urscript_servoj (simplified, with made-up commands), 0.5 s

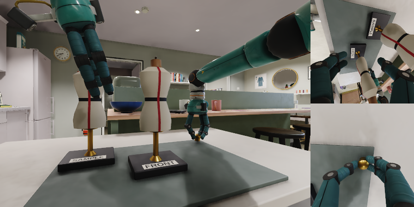R joints 115 64 -97 53 -70 80 -84, 653 -374 38, 0 1 -100, 10 -100 -1, 17, tips 0 -17 145, 12 16 146, -12 18 147. L joints 146 58 -92 115 -77 62 92, 467 -13 209, 29 -30 -91, 96 10 28, 72, tips 0 46 145, 12 -44 147, -12 -44 147. Torso joints 375. Base. Head -19 0. Camera 179 -29 170, 95 -33 0, -33 -95 0
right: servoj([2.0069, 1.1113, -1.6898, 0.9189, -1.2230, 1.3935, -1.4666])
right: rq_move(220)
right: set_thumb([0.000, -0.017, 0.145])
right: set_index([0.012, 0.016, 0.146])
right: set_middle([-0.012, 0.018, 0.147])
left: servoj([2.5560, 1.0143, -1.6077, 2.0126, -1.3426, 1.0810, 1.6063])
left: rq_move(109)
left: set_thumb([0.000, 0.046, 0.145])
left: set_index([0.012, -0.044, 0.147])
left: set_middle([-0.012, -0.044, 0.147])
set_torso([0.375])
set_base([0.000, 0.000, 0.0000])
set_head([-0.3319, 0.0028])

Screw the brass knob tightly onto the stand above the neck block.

right: servoj([2.1727, 1.2143, -1.6601, 1.1445, -1.2367, 1.5135, -1.7204])
right: rq_move(250)
right: set_thumb([0.000, -0.004, 0.140])
right: set_index([0.012, 0.007, 0.143])
right: set_middle([-0.012, 0.006, 0.143])
left: servoj([2.5615, 1.0166, -1.6046, 2.0117, -1.3384, 1.0855, 1.6045])
left: rq_move(108)
set_torso([0.373])
set_base([0.000, 0.000, -0.0001])
